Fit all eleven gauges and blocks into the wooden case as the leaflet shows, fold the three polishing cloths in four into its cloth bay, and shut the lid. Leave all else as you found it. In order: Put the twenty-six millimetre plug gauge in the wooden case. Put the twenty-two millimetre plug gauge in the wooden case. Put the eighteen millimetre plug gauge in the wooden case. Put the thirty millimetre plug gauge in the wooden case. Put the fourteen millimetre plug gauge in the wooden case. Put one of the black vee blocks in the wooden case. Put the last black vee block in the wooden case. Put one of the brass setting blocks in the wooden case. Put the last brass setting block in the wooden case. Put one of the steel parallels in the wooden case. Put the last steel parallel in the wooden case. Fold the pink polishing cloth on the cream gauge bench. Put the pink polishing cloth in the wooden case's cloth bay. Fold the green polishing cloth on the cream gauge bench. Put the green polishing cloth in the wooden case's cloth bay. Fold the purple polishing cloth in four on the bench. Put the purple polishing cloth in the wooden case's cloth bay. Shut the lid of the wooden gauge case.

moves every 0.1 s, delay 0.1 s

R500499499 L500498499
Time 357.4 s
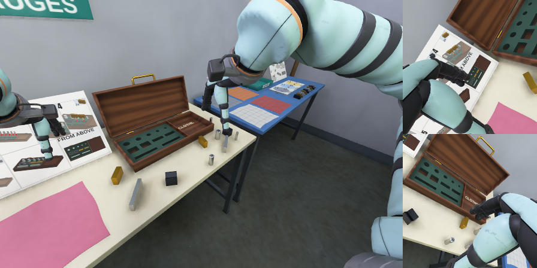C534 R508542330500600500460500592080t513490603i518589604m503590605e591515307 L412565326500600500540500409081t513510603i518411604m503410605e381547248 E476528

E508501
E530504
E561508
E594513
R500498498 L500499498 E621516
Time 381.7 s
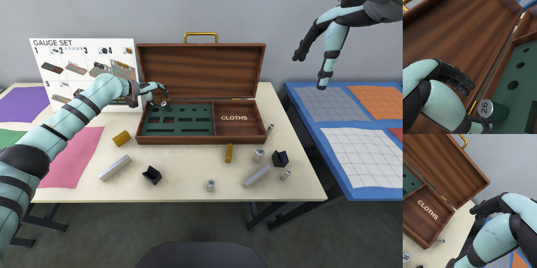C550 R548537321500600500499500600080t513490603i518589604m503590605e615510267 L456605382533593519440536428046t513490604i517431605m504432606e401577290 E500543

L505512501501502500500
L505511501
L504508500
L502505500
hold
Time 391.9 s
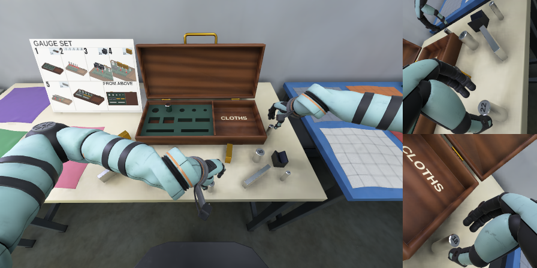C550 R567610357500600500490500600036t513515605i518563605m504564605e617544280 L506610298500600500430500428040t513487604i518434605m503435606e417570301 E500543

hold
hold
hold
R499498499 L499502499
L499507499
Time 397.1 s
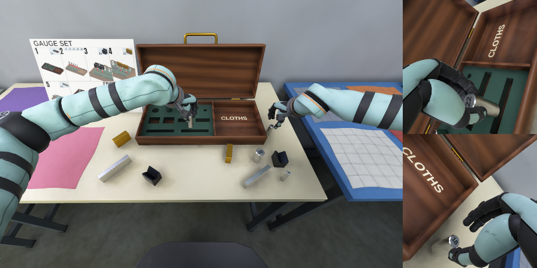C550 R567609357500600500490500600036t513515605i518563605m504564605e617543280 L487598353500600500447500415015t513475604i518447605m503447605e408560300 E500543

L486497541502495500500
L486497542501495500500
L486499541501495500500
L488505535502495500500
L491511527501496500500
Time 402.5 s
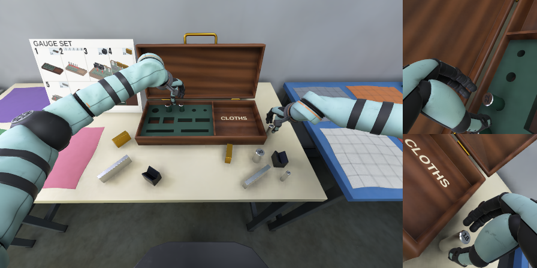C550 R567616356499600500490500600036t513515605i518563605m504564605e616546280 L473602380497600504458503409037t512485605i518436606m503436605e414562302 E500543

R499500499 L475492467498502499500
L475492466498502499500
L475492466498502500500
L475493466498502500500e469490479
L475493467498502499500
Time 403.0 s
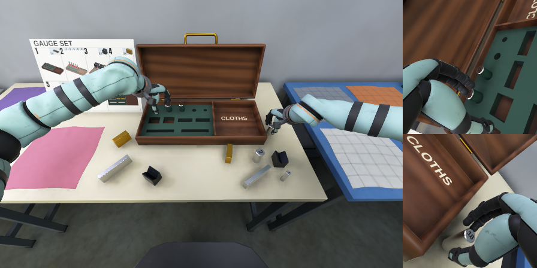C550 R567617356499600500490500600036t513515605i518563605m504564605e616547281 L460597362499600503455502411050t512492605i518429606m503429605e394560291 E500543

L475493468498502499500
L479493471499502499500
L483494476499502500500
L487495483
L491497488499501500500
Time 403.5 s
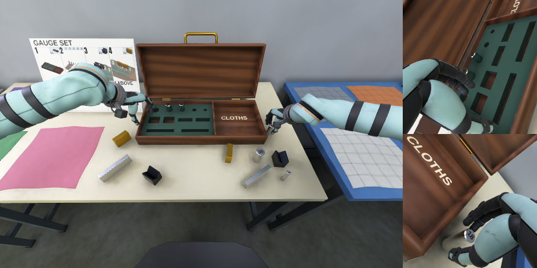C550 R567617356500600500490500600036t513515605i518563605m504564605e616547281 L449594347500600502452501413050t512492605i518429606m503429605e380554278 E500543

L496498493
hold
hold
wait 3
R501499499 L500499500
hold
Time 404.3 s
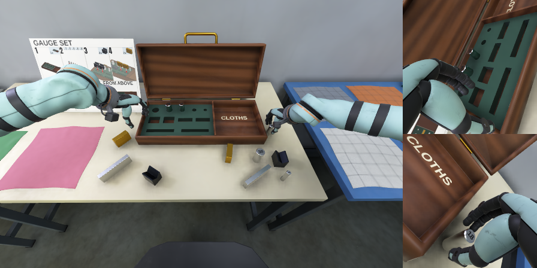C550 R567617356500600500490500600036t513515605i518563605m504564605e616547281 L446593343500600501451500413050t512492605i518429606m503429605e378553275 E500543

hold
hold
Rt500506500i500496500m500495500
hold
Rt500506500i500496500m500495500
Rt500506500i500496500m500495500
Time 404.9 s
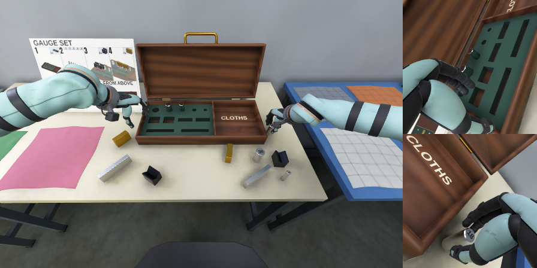C550 R567617356500600500490500600027t513520605i518560605m504560605e616547281 L446593344500600501451500413050t512492605i518429606m503429605e378553276 E500543

Rt500505500i500496500m500495500
Rt500505500i500496500m500495500
Rt500505500i500496500m500495500
Rt500505500i500496500m500495500
Rt500505500i500496500m500495500
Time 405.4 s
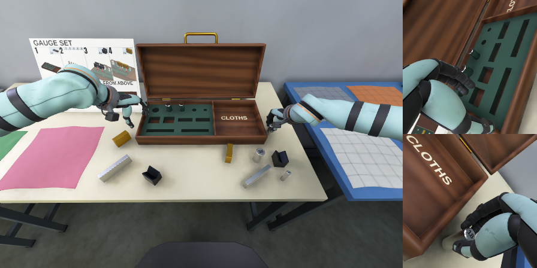C550 R567617356500600500490500600015t513526605i518555605m504553605e616547281 L446593344500600501451500413050t512492605i518429606m503429605e378553276 E500543

Rt500500499i500496500m500499500
Rt500505498i500498499m500499499
Rt501510497i500497499m500498499
Rt501513496i500496498m500497498
Rt500508498i500497499m500498499
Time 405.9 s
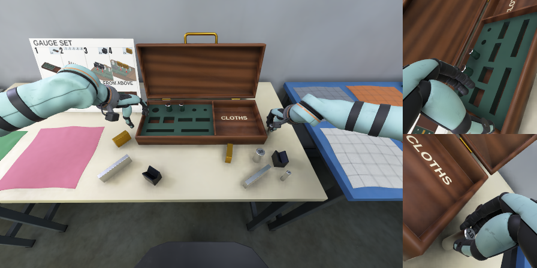C550 R567617356500600500490500600012t513528605i518553605m503552605e616547281 L446593344500600501451500413050t512492605i518429606m503429605e378553276 E500543

Rm500497499
Rt500506498
hold
hold
R500490499
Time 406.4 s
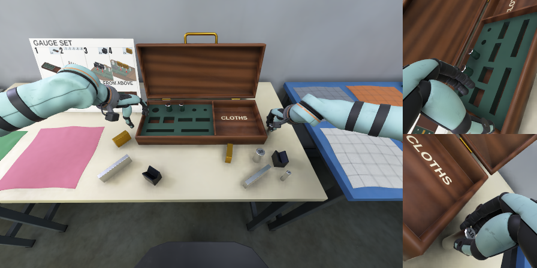C550 R567617356500600500490500600012t513529604i518553605m503552605e616547281 L446593344500600501451500413050t512492605i518429606m503429605e378553276 E500543

R500480499
R499471499
R499465498
R497462499t500508498i499495499
R493463502m501496498
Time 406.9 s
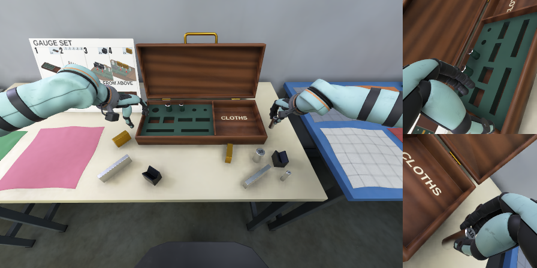C550 R567604356500600500490500600012t513529604i518553605m503552606e617541279 L446593344500600501451500413050t512492605i518429606m503429605e378553275 E500543

R482474506500499500500t500509497i499494498
R471486510500498500500
R463495513500497500500
R460499514500497500500
R459499514501497500500
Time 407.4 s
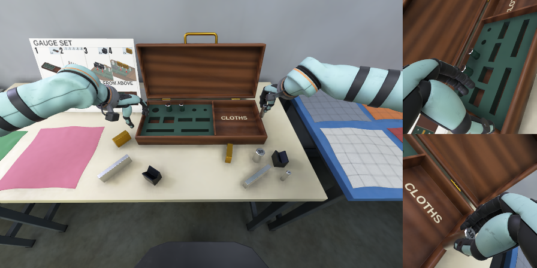C550 R553596362500600500487500599011t513528604i517553605m504552605e611538286 L446593344500600501451500413050t512492605i518429606m503429605e378553276 E500543

R459499514 L500498498
R459499513501498500500
R460499513501497500500
R460499514501497500500
R460500514501497500500
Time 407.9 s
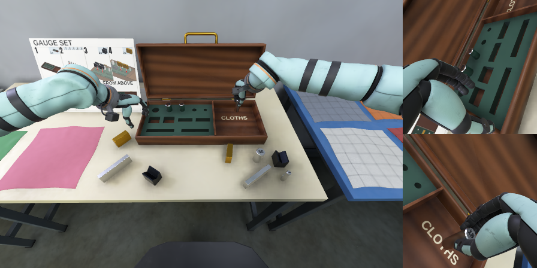C550 R531596370500600500482500598011t513528604i517553605m504552605e594540299 L446593343500600501451500413050t512492605i518429606m503429605e378553275 E500543

R460500514501497501500
R460499513501497501500
R460499513502497500500
R460499514502498500500
R460500514501498500500
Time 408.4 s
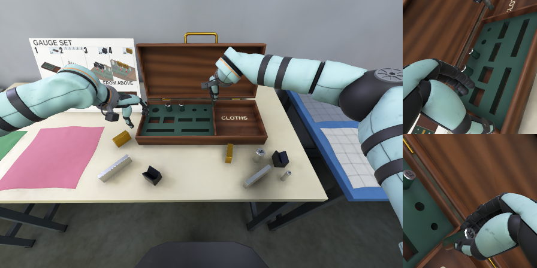C550 R508597378500600501477499597011t513528604i517553605m504552605e574543307 L446593343500600501451500413050t512492605i518429606m503429605e378553275 E500543

R462501513501497500500
R468506511
R475513508501498501500
R487519504
R497521501
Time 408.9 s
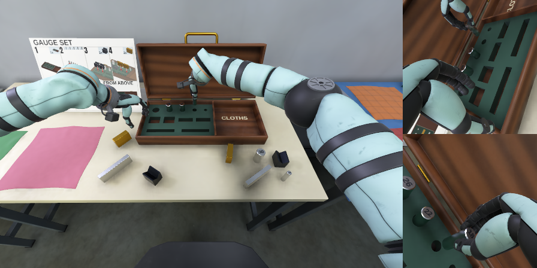C550 R490602384500600501473499596011t513528604i517553605m504552605e550548308 L446593343500600501451500413050t512492605i518429606m503429605e378553275 E500543

R502517499
R503510499
R502503499501500500500
hold
hold
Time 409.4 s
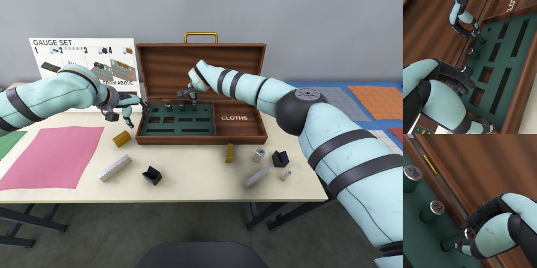C550 R490609385500600502473498596011t513528604i517553605m504552605e547553308 L446593343500600501451500413050t512492605i518429606m503429605e378553275 E500543

hold
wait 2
R502498497
R503498497
hold
hold
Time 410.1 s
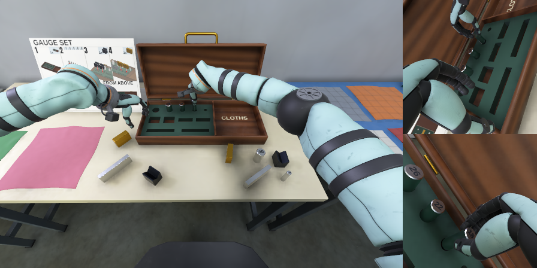C550 R490609385500600502473498596011t513528604i517553605m504552605e548553308 L446593343500600501451500413050t512492605i518429606m503429605e378553275 E500543

hold
R501498499
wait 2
R501499498
hold
R501500498
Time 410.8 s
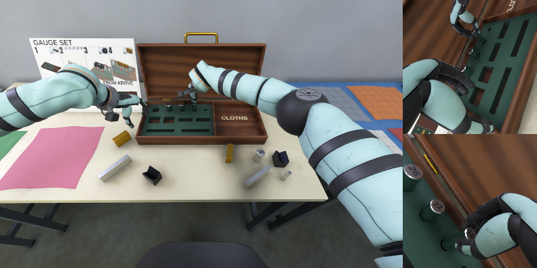C550 R490609385500600502473498596011t513528604i517553605m504552605e548553308 L446593343500600501451500413050t512492605i518429606m503429605e378553275 E500543

R501501498t501509498
R501502498
R501503498
R501504498
R501505498
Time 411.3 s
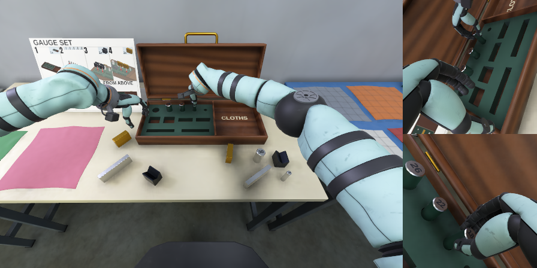C550 R490611385500600502473498596011t513528605i517553605m504552605e547554308 L446593343500600501451500413050t512492605i518429606m503429605e378553275 E500543

R502505498
R502504498
R502503498
hold
R501499498
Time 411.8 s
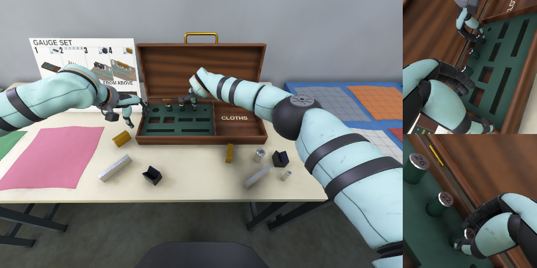C550 R490615385500600502473498596011t513528605i517553605m504552605e547556307 L446593343500600501451500413050t512492605i518429606m503429605e378553275 E500543

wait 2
Rt501507498i500496499m500497499
Rt500502500i500499500m500499500
Rt500499500i500501500m500501500
Rt500499500i500501500
Rt500498500i500502500m500502500
Rt500498500i500503500m500503500
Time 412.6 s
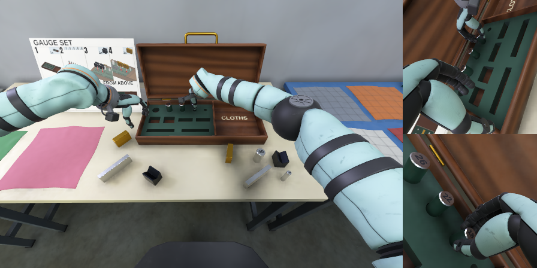C550 R490615385500600502473498596014t513527605i518554605m504553605e546556307 L446593343500600501451500413050t512492605i518429606m503429605e378553275 E500543

Rt500493500i500506500m500506500
Rt500491500i500508500m500508500
Ri500506500m500506500
Ri500502500
hold
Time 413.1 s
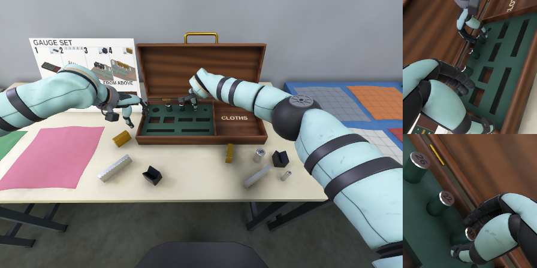C550 R490615385500600502473498596031t513518605i518562605m504561605e546556307 L446593343500600501451500413050t512492605i518429606m503429605e378553275 E500543

hold
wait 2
R501489498
R502478498
R504470497
R507466496
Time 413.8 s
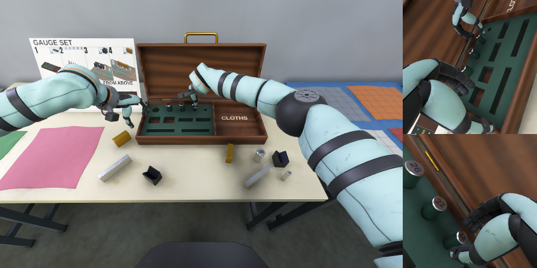C550 R490609385500600502473498596032t513517605i518562605m504562605e548554308 L446593343500600501451500413050t512492605i518429606m503429605e378553275 E500543

R520471492500503500500e526485502
R533479488500505500500
R542486486500506500500
R546490484499507500500
R548492483499507500500
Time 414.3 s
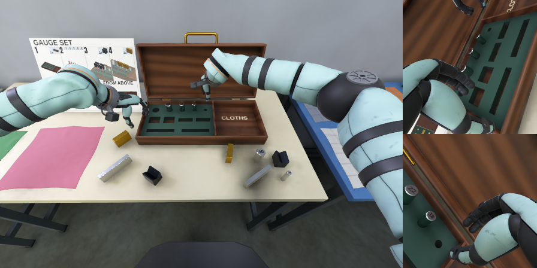C550 R505597380500600503480497598032t513517605i518562605m504562605e565544308 L446593343500600501451500413050t512492605i518429606m503429605e378553275 E500543

R548493483499507500500 L502498498
R548493483499507500500 L509499497
R548493483499507500500 L519499496500501500500
R549493483499507500500 L530499494500502500500
R549493483499507500500 L537499493500503500500
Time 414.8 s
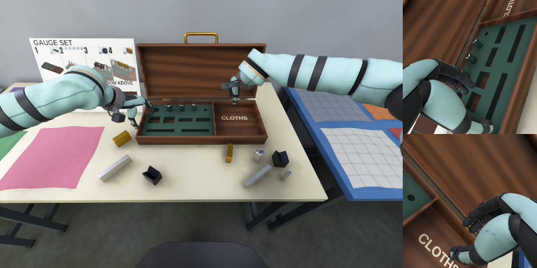C550 R531594372500600503493497600032t513517605i518562605m504562605e589538302 L452594343500600500450500413050t512492605i518429606m503429605e380554278 E500543

R548493483499507500500 L543499492500503500500
R548493483499507500500 L546500491500503500500
R548493484499507500500 L547500490500504500500
R547493484499507500500 L547500490500504500500
R546492483499507500500 L547500491500503499500
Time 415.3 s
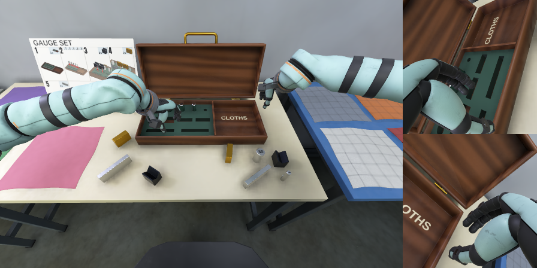C550 R556591363499600502506498600032t513517605i518562605m504562605e607534289 L476594338499600500444500417050t512492605i518429606m503429605e392557290 E500543

R546492483499507499500 L546500491500503499500
R546492484499507499500 L546500491500504500500
R546492484499507500500 L546500491500504500500
R546492484499506500500 L546500490500503499500
R546492483500507500500 L546499490501503499500
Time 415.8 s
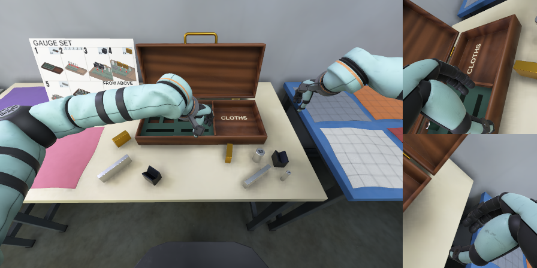C550 R582587355500600501519499598032t513517605i518562605m504562605e620530272 L502595334499600499439499421050t512492605i518429606m503429605e412559302 E500543

R545492483500507500500 L545499491501504499500
R544492484499507499500 L545500491500504499500
R538493486499506499500 L545500490500503499500
R530494489500504500500 L545500491501503500500
R522495491500503500500 L545500491501503500500
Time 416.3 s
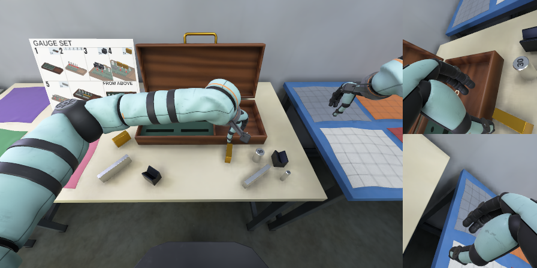C550 R605584347500600501531500595032t513517605i518562605m504562605e626528257 L527596330500600499434499424050t512492605i518429606m503429605e435559307 E500543

R515496493500503499500 L545500491500503499500
R507497497 L540505492500503499500
L532512493500503499500
R498498499 L518519496
L506523498
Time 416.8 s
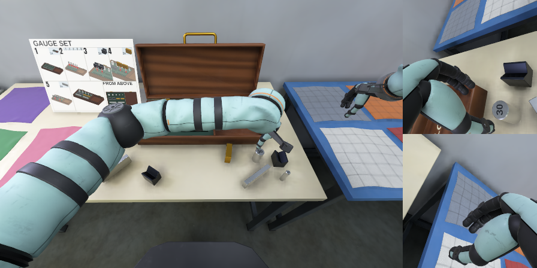C550 R611584345500600501533499594032t513517605i518562605m504562605e627527253 L549601326499600499430499428050t512492605i518429606m503429605e457560305 E500543

L499520499
L498514499
L499507499
R499498499
hold
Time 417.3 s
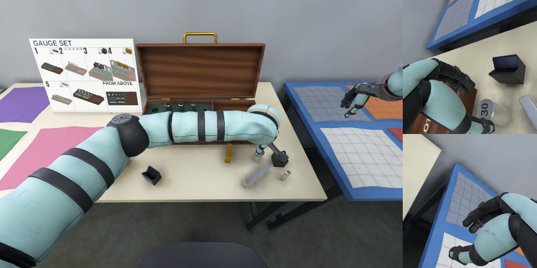C550 R611583345500600501533499594032t513517605i518562605m504562605e627527253 L550609326500600499430500428050t512492605i518429606m503429605e458566303 E500543

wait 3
R498498499
R497498499 L498498499
R497498499
hold
R498498499
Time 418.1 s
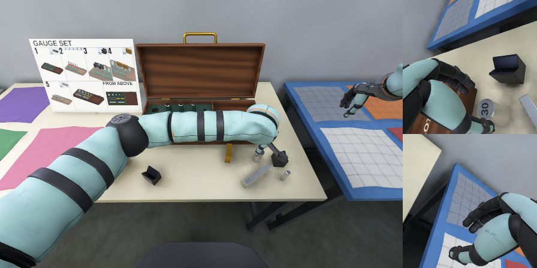C550 R611583345500600501533499594032t513517605i518562605m504562605e627527253 L549609326500600499430500428050t512492605i518429606m503429605e458566303 E500543

hold
L498499499
L498502498
L498506498
L498512498501500500500
L498516498
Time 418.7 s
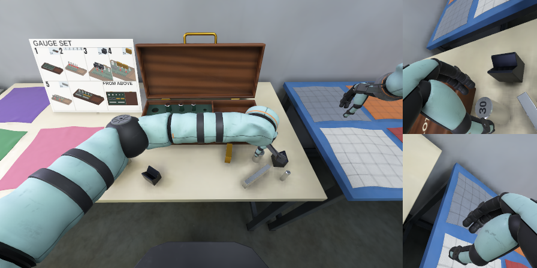C550 R610583345500600501533499594032t513517605i518562605m504562605e627527253 L549611326500600500430500428050t512492605i518429606m503429605e458567303 E500543

L499513499
L499508499500501500500
hold
hold
hold
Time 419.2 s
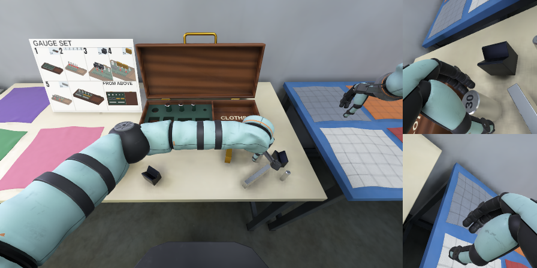C550 R610583345500600501533499594032t513517605i518562605m504562605e627527253 L549617326500600500430500429050t512492605i518429606m503429605e458570302 E500543

Lt500497500i500504500m500505500
hold
Li500504500m500505500
Lt500497500i500505500m500505500
Lt500497500i500505500m500505500
Lt500496500i500506500m500505500
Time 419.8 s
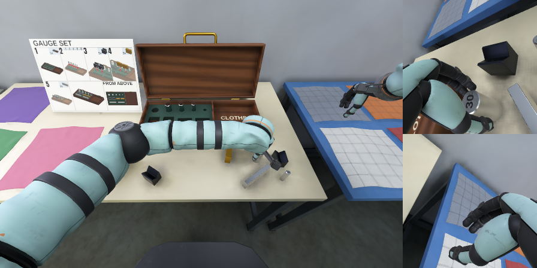C550 R610583345500600501533499594032t513517605i518562605m504562605e627527253 L549617326500600500430500429041t513489605i518435606m503436605e458570302 E500543

Lt500496500i500506500m500505500
Lt500495500i500507500m500506500
Lt500495500i500507500m500506500
Lt500494500i500507500m500506500
Lt500494499i500501499m500506499
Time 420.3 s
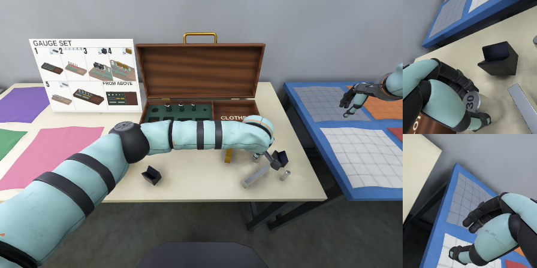C550 R610583345500600501533499594032t513517605i518562605m504562605e627527253 L549617326500600500430500429027t513483605i518443606m503444606e458570302 E500543

Lt500496499i500504499m500501499
Lt501491498i499507498m500502499
Lt501487497i499510497m500504498
Lt501489498i499508498m500504499
hold
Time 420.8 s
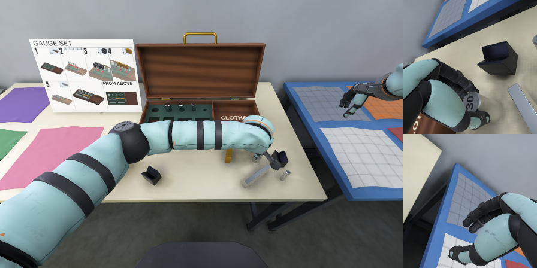C550 R610583345500600501533499594032t513517605i518562605m504562605e627527253 L549617326500600500430500429024t513481605i518445605m503445605e458570302 E500543

hold
L499490499t500488498
L499480499i500508498
L499469499t500487497
L498462499t501486496i500510497m501504498
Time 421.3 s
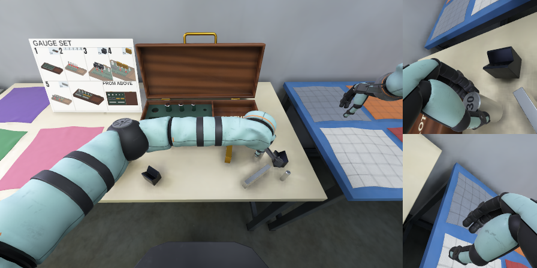C550 R610583345500600500533499594032t513517605i518562605m504562605e627527253 L549612326500600500430500429024t513481605i518445606m503445606e457568303 E500543

L495460501
L489464504500499500500m500505498
L478476510500497500500m500505498
L468488517500496500500
L462496521500495500500
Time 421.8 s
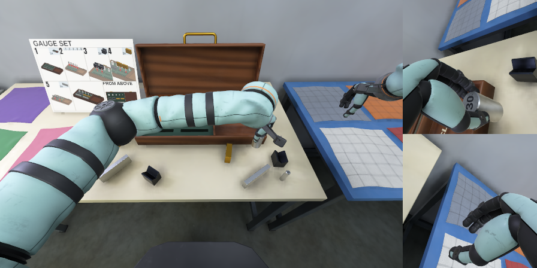C550 R610583345500600501533499594032t513517605i518562605m504562605e627527253 L542596330500600500432500427023t513481604i518445606m503445605e453559306 E500543

L460498522500495500500
L460498522500495500500
L460499521500495500500
L460498521500495500500
L460498521500495500500
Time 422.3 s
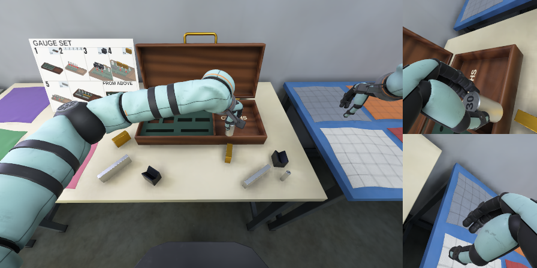C550 R610583345500600501533499594032t513517605i518562605m504562605e627527253 L521596342500600500439500421023t513481604i518445606m503445605e435560307 E500543

L460498522500495501500
L460498522500495501500
L460498522501495500500
L460499521501495500500
L460498521500495500500
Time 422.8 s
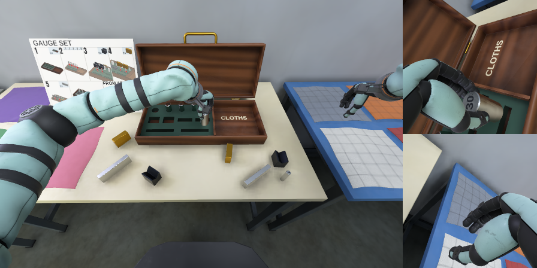C550 R611583345500600501533499594032t513517605i518562605m504562605e627527253 L499596354500600501447501415023t513481604i518445606m503445605e420561304 E500543

L460498522500495500500
L460498522500495501500
L460498521500495500500
L460498521500495500500
L461498522501495500500
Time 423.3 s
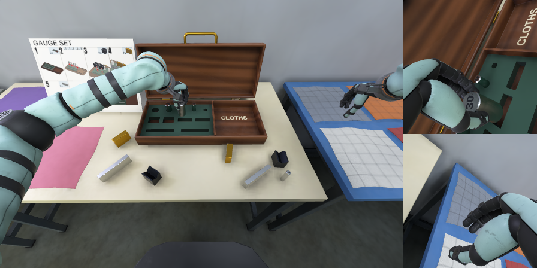C550 R611583345500600501533499594032t513517605i518562605m504562605e627527253 L477597367500600500455500411023t513481604i518445606m503445605e409560300 E500543

L461498521501495500500
L460498521500495500500
L460498522500495501500
L461499521501495501500
L466505517501496500500
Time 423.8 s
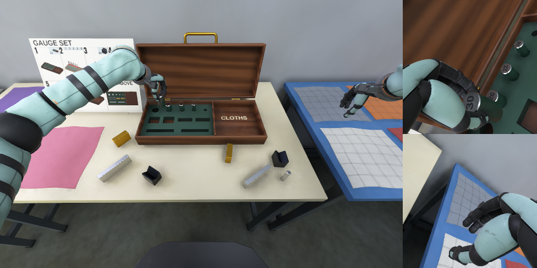C550 R611583345500600501533499594032t513517605i518562605m504562605e628527253 L456597380500600500463500407023t513481604i518445606m503445605e404560298 E500543

L474511513500497500500
L485518507
L495521502
L499516499
L500509498
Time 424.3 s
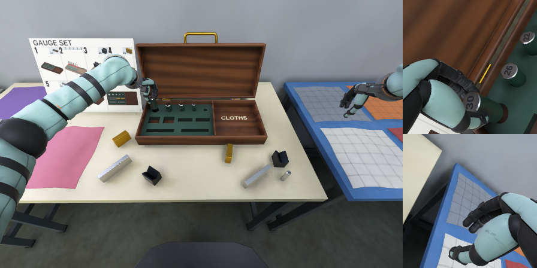C550 R611583345500600500533499594032t513517605i518562605m504562605e628527252 L446606385500600500467500406023t513481604i518445606m503445605e405563297 E500543

L500503498
hold
hold
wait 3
L501497498
hold
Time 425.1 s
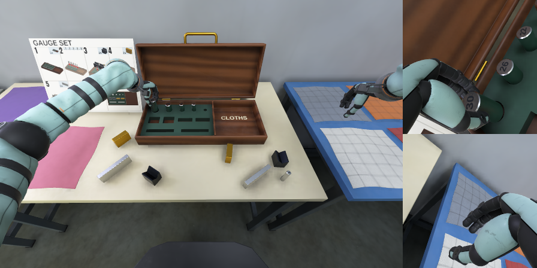C550 R611583345500600500533499594032t513517605i518562605m504562605e628527252 L447609385500600500467500406023t513481604i518445606m503445605e405565297 E500543

hold
hold
L499497499502500500500
L499497499503500500500
hold
